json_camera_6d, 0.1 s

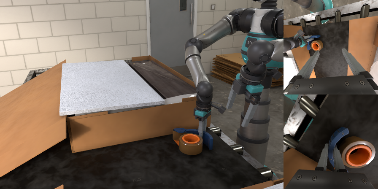R 278 191 1127, 4 93 36, -64 30 -71, 15. L 318 64 812, -4 79 61, 28 60 -75, 80. Camera 647, -4 -93 -36
{"right": {"position": [0.278, 0.191, 1.127], "rotation": [0.768, 0.203, -0.607, -0.639, 0.302, -0.708], "gripper": 0.015}, "left": {"position": [0.318, 0.064, 0.812], "rotation": [0.960, -0.139, 0.244, 0.278, 0.600, -0.750], "gripper": 0.080}}

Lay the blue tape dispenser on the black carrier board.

{"right": {"position": [0.279, 0.191, 1.126], "rotation": [0.767, 0.199, -0.609, -0.640, 0.300, -0.708], "gripper": 0.000}, "left": {"position": [0.318, 0.064, 0.812], "rotation": [0.960, -0.139, 0.244, 0.278, 0.600, -0.751], "gripper": 0.080}}
